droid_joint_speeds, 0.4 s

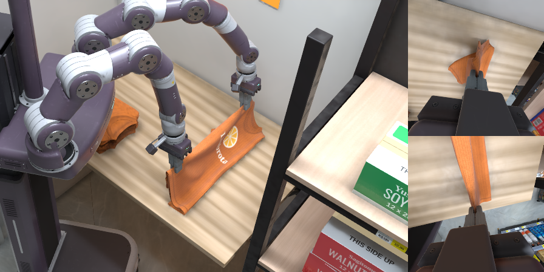R joints -38 34 34 97 -32 15 8, 368 14 144, 12 -8 -99, 87 -47 14, 5. L joints 21 59 13 69 12 34 31, 551 350 145, 13 -8 -99, 87 -47 15, 5. Torso joints 836. Base. Camera 509 -1125 1519, -4 68 -73, 98 16 9

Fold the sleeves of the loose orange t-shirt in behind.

[-0.17, -0.05, 0.37, -0.24, -0.36, -0.01, 0.52, 0.93, 0.10, 0.03, 0.02, 0.18, 0.21, -0.24, -0.31, 0.93, -0.002, 0.000, 0.000, 0.000]
